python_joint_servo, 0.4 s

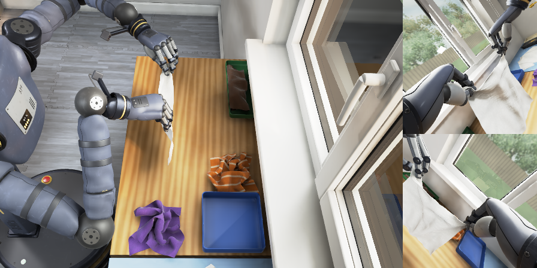R joints 65 20 -40 126 33 -104 45, 513 -39 1054, 36 12 -93, 88 30 38, 0, tips 13 47 123, 21 51 126, 2 49 126, -13 47 122, -28 49 110. L joints 70 73 -59 126 78 -27 15, 514 153 1052, 45 -46 -76, -54 54 -64, 0, tips 12 -47 121, 22 -51 125, 5 -55 126, -12 -44 120, -28 -49 110. Torso joints 589. Base. Camera 577 -668 1846, 4 59 -80, 100 0 5
right.servo_j([1.139, 0.344, -0.702, 2.197, 0.572, -1.819, 0.777])
right.gripper.move(0.000)
right.move_thumb(0.013, 0.047, 0.123)
right.move_index(0.021, 0.051, 0.126)
right.move_middle(0.002, 0.049, 0.126)
right.move_ring(-0.013, 0.047, 0.122)
right.move_little(-0.028, 0.049, 0.110)
left.servo_j([1.228, 1.274, -1.025, 2.207, 1.356, -0.474, 0.262])
left.gripper.move(0.000)
left.move_thumb(0.012, -0.047, 0.121)
left.move_index(0.022, -0.051, 0.125)
left.move_middle(0.005, -0.055, 0.126)
left.move_ring(-0.012, -0.044, 0.120)
left.move_little(-0.028, -0.049, 0.110)
torso.move(0.589)
base.move(0.000, 0.000, 0.000)

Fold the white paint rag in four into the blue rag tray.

right.servo_j([1.156, 0.345, -0.687, 2.181, 0.585, -1.821, 0.767])
right.move_thumb(0.021, 0.081, 0.102)
right.move_index(0.019, 0.027, 0.114)
right.move_middle(0.006, 0.037, 0.119)
right.move_little(-0.028, 0.050, 0.109)
left.servo_j([1.242, 1.254, -1.012, 2.212, 1.305, -0.504, 0.334])
left.move_thumb(0.020, -0.075, 0.104)
left.move_index(0.019, -0.032, 0.115)
left.move_middle(0.005, -0.044, 0.120)
left.move_ring(-0.012, -0.045, 0.121)
left.move_little(-0.028, -0.050, 0.110)
